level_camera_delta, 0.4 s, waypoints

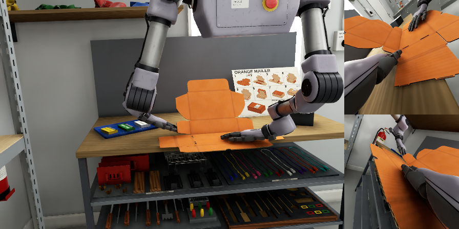R 280 462 1152, -37 92 14, -77 -39 51, 29, tips 55 104 74, 30 143 97, 5 153 102, -20 145 97, -44 122 85. L -68 421 1245, 8 100 5, -89 10 -44, 28, tips 55 -104 74, 30 -141 100, 5 -153 102, -20 -142 101, -44 -121 87. Base. Camera 1214, -1 23 97, 100 4 0

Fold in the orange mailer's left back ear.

R503510494494500496497i500500500m500493507r502487513l501496504 L554490444502502496501t502500500i501496494m500500500r500497496l500499498
